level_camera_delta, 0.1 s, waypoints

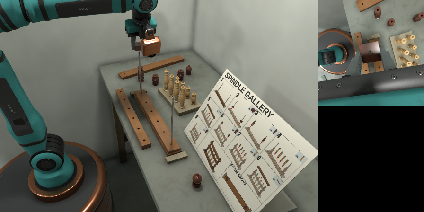R -82 441 973, -13 93 33, 93 0 37, 39. Camera 718, 0 61 79, 100 0 0

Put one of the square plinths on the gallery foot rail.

R500501503497500498490
